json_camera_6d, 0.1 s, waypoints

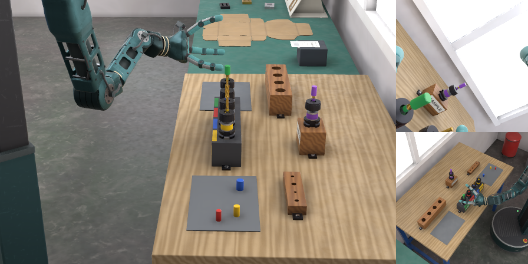R 62 -255 1954, 100 -1 -8, -8 -9 -99, 148, tips 0 -84 153, 72 42 153, -72 42 153. Base. Camera 849, -1 -91 -42
{"arm": {"position": [0.062, -0.255, 1.954], "rotation": [-0.005, -0.995, 0.095, -0.085, -0.095, -0.992], "gripper": 0.148, "thumb": [0.000, -0.084, 0.153], "index": [0.072, 0.042, 0.153], "middle": [-0.072, 0.042, 0.153]}, "base": [0.000, 0.000, 0.000]}

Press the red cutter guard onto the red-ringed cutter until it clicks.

{"arm": {"position": [0.069, -0.256, 1.939], "rotation": [-0.005, -0.995, 0.096, -0.086, -0.095, -0.992], "gripper": 0.137, "thumb": [0.000, -0.073, 0.153], "index": [0.066, 0.038, 0.153], "middle": [-0.066, 0.038, 0.153]}, "base": [0.000, 0.000, 0.000]}
